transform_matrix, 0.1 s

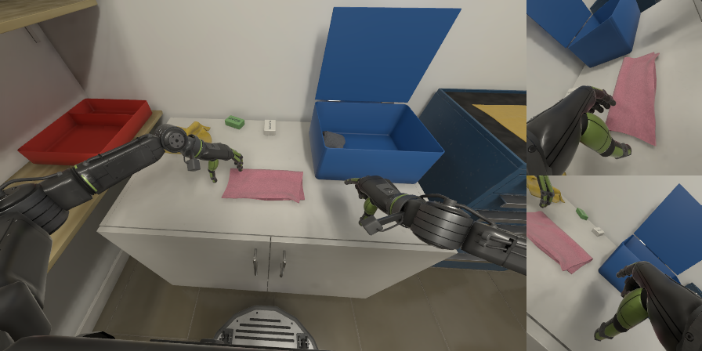R 421 -234 121, 28 7 -96, 93 21 29, 72, tips 15 -12 123, 15 105 124, 6 44 75, -10 40 67, -21 39 60. L 544 147 79, 3 -9 -100, -55 83 -9, 78, tips 15 0 124, 21 -92 125, 4 -94 125, -13 -92 121, -28 -94 107. Base. Head 3 49. Camera 100 3 582, 66 3 -75, 5 -100 0
right matrix: -0.218 0.934 0.283 0.421 0.976 0.207 0.069 -0.234 0.006 0.291 -0.957 0.121; gripper: 0.072; thumb: 0.015 -0.012 0.123; index: 0.015 0.105 0.124; middle: 0.006 0.044 0.075; ring: -0.010 0.040 0.067; little: -0.021 0.039 0.060
left matrix: -0.834 -0.551 0.025 0.544 -0.551 0.830 -0.089 0.147 0.028 -0.088 -0.996 0.079; gripper: 0.078; thumb: 0.015 0.000 0.124; index: 0.021 -0.092 0.125; middle: 0.004 -0.094 0.125; ring: -0.013 -0.092 0.121; little: -0.028 -0.094 0.107
base: 0.000 0.000 0.000
head: 0.049 0.850

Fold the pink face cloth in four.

right matrix: -0.218 0.934 0.282 0.421 0.976 0.206 0.069 -0.234 0.006 0.291 -0.957 0.121; thumb: 0.015 -0.013 0.123; index: 0.016 0.106 0.123; middle: 0.006 0.044 0.074; ring: -0.009 0.040 0.067; little: -0.021 0.039 0.061
left matrix: -0.883 -0.470 0.012 0.546 -0.469 0.879 -0.082 0.144 0.028 -0.078 -0.997 0.075; gripper: 0.070; thumb: 0.015 -0.005 0.124; index: 0.021 -0.087 0.125; middle: 0.004 -0.089 0.125; ring: -0.013 -0.088 0.121; little: -0.028 -0.089 0.109
head: 0.048 0.850
